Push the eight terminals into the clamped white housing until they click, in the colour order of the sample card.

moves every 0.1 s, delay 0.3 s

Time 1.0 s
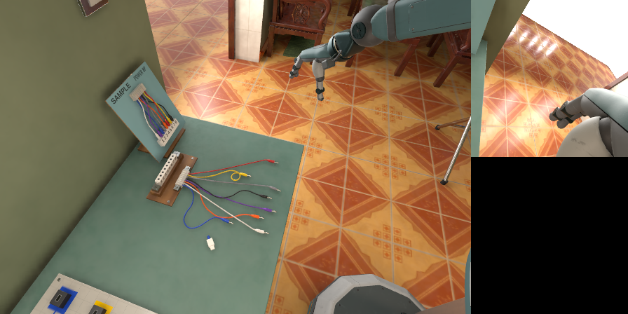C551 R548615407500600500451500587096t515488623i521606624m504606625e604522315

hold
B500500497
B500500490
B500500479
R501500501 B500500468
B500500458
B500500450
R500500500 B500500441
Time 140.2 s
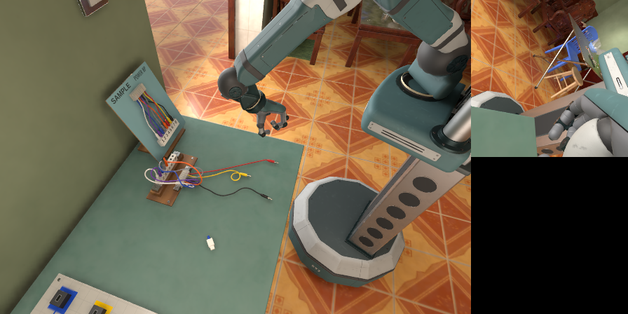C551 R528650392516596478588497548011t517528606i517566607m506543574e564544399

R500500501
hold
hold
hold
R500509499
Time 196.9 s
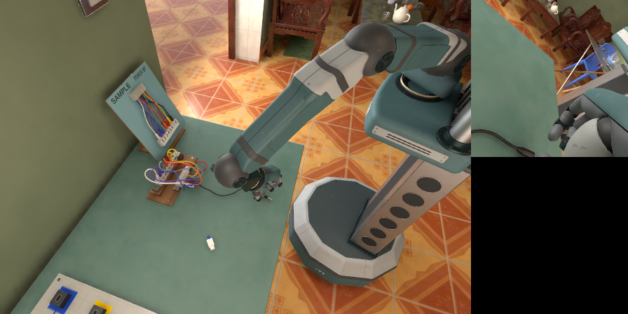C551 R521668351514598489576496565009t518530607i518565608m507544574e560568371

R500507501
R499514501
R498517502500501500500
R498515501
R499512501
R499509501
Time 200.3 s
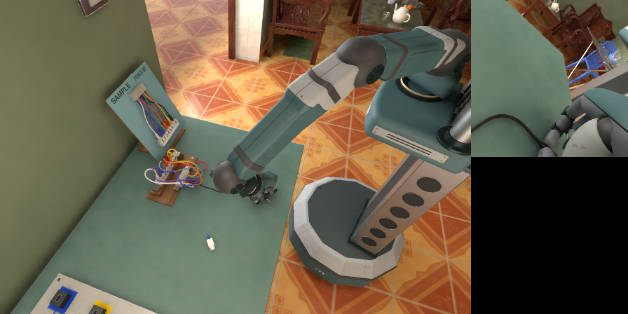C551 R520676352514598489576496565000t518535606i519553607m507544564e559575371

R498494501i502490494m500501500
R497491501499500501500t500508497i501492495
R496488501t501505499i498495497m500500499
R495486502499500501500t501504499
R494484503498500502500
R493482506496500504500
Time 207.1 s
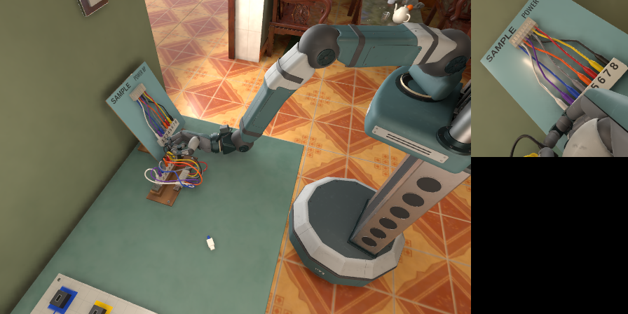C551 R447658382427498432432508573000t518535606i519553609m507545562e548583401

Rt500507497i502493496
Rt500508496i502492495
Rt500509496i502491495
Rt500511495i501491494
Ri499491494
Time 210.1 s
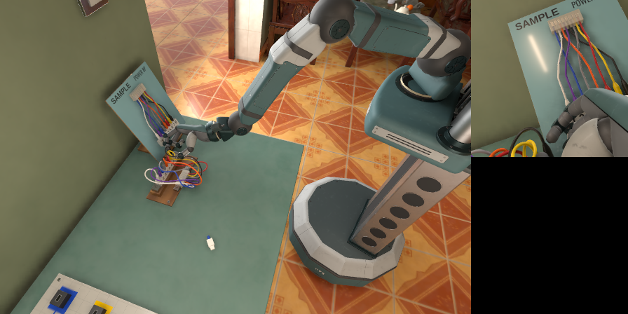C551 R448660382436544437427493568008t520529608i519561608m507544565e551567402

Rm500500502
Rt500504500i501495500m500500502
hold
Rt500504500i501495500
Ri500495500
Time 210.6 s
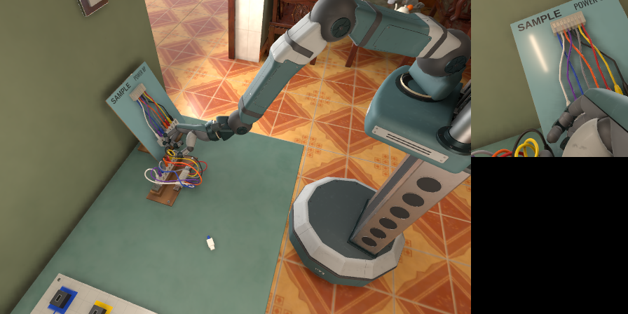C551 R448659382437545437427493568005t518533607i518561608m506544573e552567402

Rt500497500i500495500
Rt500497500i500499500
Rt501509494i502491494m500500499
Rt502520488i504483488m500500497
Rt503526482i505478482
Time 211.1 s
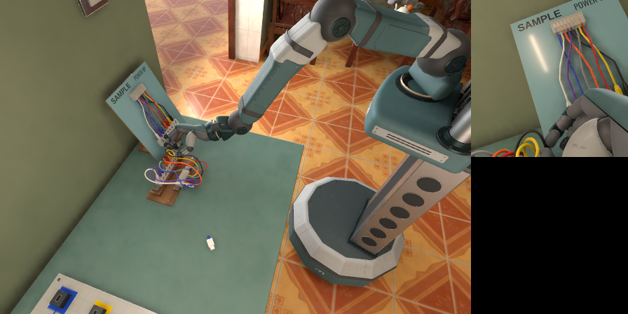C551 R448659382437545437427493568000t518535607i519554608m506544574e552567402

R500500501m500500497
Rt503524483i505479482m500500497
Rm500500497
Ri505478482m500500497
Rm500500497
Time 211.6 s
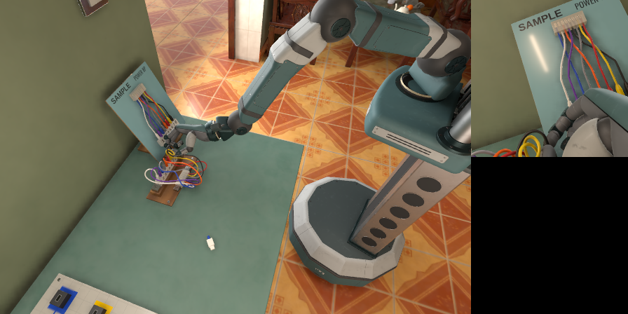C551 R448659382437545437427493568000t518538605i519552607m506544571e552567402

R500501500
R499503499t503524483m500500497
R500505499
R501508500
R501510500m500501498
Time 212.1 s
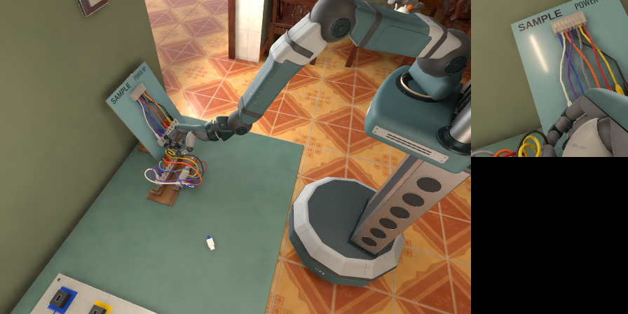C551 R448659382437545437427493568000t518538605i519552607m506544566e552567402

R502512499500500499500
R502513499
R502514500
R502511500
R503511500
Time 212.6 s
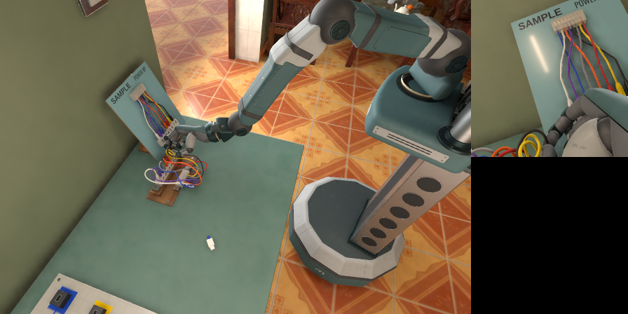C551 R448660381437545437427492568000t518539605i519552607m506545563e551568401

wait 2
R502507500
R501502500
R501500500
R500499500
R500499500
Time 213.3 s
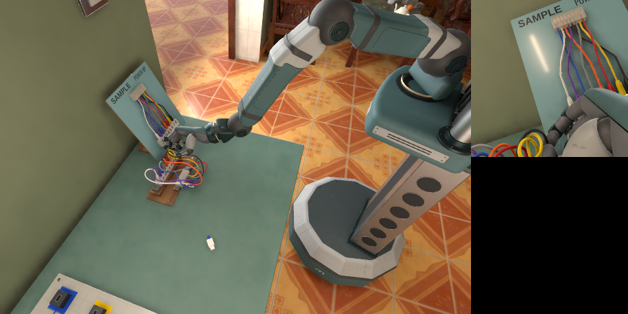C551 R448661381437545437427493568000t518539605i519552607m506545563e551569401

Rt504522485i505479483
Rt503519488i504482487m500501499
Rt502515491i503485490m500501498
Rt502513493i503487492
Rt501507497i501494495m500499501
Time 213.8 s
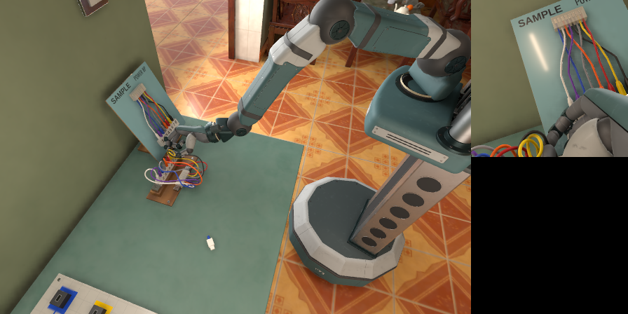C551 R448660381437545437427493568000t518539605i519552607m506545563e551568401

Rt500496500i499507499m500498504
Rt499488501i498516500m500498512
R501500501t499487502i498517500
R503500503t500489502i499511500
R506498506500501500500t500495500m500500503
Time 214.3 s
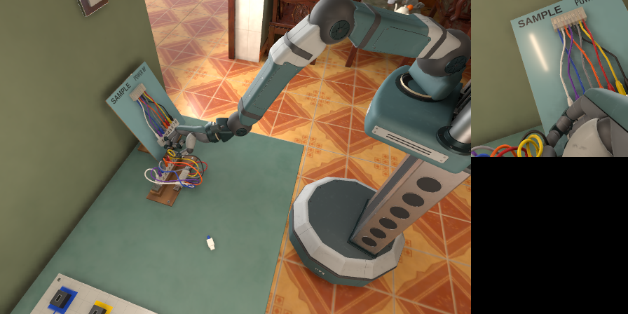C551 R448660381437545437427493568000t518537605i519554607m506545563e551568401

R510496511t500499499
R513493514500502500500m500500501
R514486515498503497500
R514478515497503494500
R517471514498503492500
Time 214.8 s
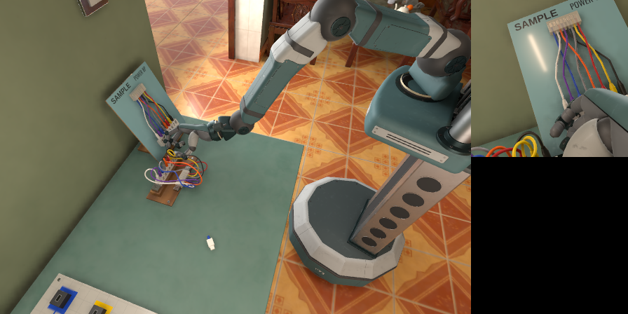C551 R449660383437545437427493568018t517524607i517570607m506543574e552566402

R521468514499503490500
R530468511502501490500
R539470508505499492500
R543475503507497494500
R542481498508495496500
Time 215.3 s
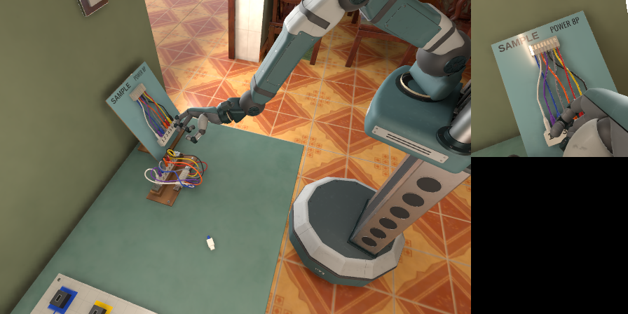C551 R459648391438550439431503572017t517525606i517570607m506543574e559549406

R536488495507495498500
R528493495506495499500
R516497496504497499500
hold
hold
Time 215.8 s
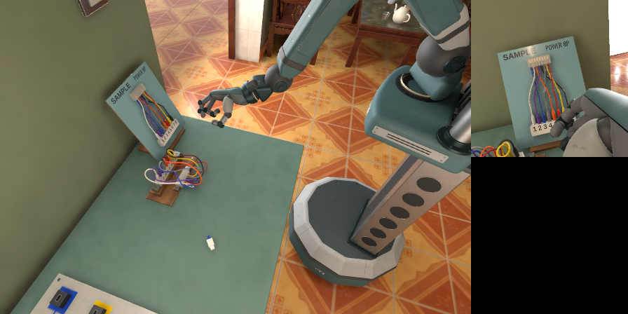C551 R479637393446562442428502569017t517525606i517570607m506543574e574531407

R500500499
hold
hold
hold
hold
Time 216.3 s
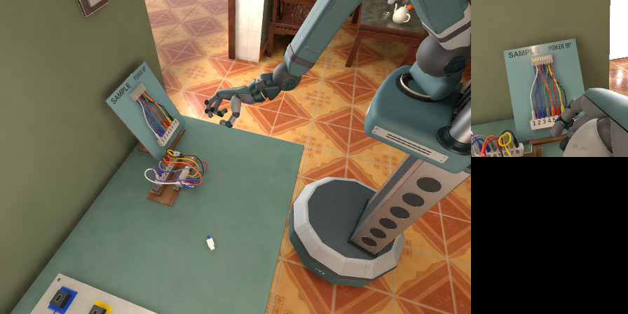C551 R483636392448564443426500567017t517525606i517570607m506543574e576528406

hold
hold
hold
hold
hold
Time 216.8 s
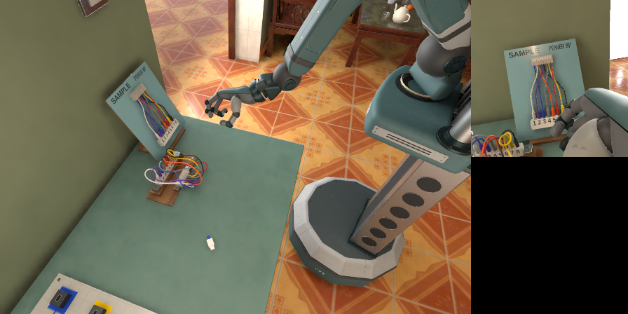C551 R483636392448564443426500567017t517525606i517570607m506543574e577528406

hold
hold
hold
hold
hold
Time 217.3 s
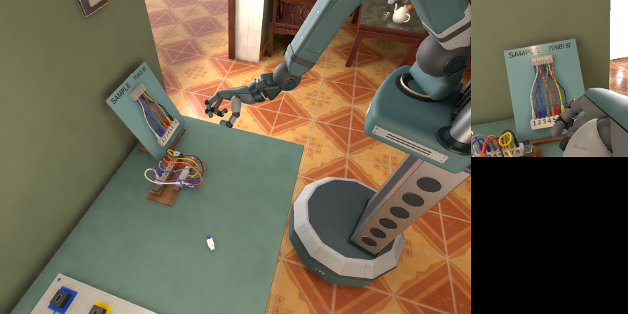C551 R483636392448564443426500567017t517525606i517570607m506543574e577528406

done
